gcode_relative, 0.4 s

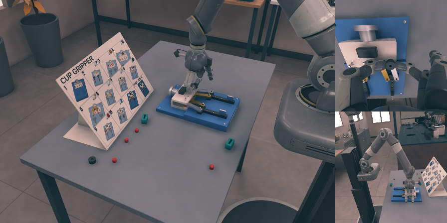R 517 -191 65, 0 -1 -100, -10 -99 1, 19, tips 0 -24 157, 30 106 171, 0 19 160, -30 106 171. Base. Camera 183 821 750, 33 -72 -61, -91 -42 0

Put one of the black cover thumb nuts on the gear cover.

G91 G1 X-0.3 Y0.2 Z1.8 A0.0 B0.0 C0.5 S28.0
M100 (thumb) 0.0 -7.5 1.4
M100 (middle) 0.0 8.4 1.6
